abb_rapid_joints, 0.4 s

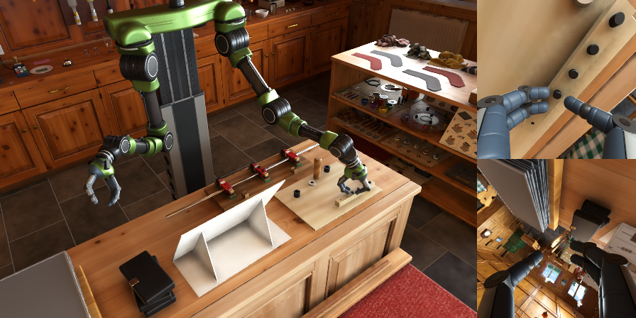R joints 50 -10 136 1 -38 -145, 434 -556 1146, 77 -32 -55, -9 80 -60, 41, tips 0 -30 145, 12 29 147, -12 29 147. L joints 10 39 51 -16 -53 -154, 745 359 907, 0 0 -100, 86 50 0, 19, tips 0 19 129, 12 -18 130, -12 -18 131. Torso joints 690. Base. Camera 1503 -664 1967, -69 43 -58, 56 83 -6
T_ROB_R: MoveAbsJ [50.1,-10.3,136.4,0.8,-38.1,-144.7], vmax, fine, tool0;
T_ROB_R: g_MoveTo 41.4;
T_ROB_R: Set_thumb [0.0,-29.8,145.4];
T_ROB_R: Set_index [11.5,28.7,146.5];
T_ROB_R: Set_middle [-11.5,28.6,146.6];
T_ROB_L: MoveAbsJ [9.6,39.5,51.1,-16.4,-53.4,-154.1], vmax, fine, tool0;
T_ROB_L: g_MoveTo 19.5;
T_ROB_L: Set_thumb [0.0,18.9,129.4];
T_ROB_L: Set_index [11.5,-17.8,130.3];
T_ROB_L: Set_middle [-11.5,-17.6,130.7];
Set_torso [689.9];
Set_base [0.0,0.0,0.0];

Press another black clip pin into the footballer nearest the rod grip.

T_ROB_R: Set_thumb [0.0,-30.2,145.9];
T_ROB_R: Set_index [11.5,28.5,147.0];
T_ROB_R: Set_middle [-11.5,28.4,147.1];
T_ROB_L: MoveAbsJ [9.6,39.5,50.7,-16.5,-53.1,-153.9], vmax, fine, tool0;
T_ROB_L: g_MoveTo 3.8;
T_ROB_L: Set_thumb [0.0,10.4,129.4];
T_ROB_L: Set_index [11.5,-9.6,130.4];
T_ROB_L: Set_middle [-11.5,-9.3,130.8];
Set_base [0.0,-0.2,0.0];
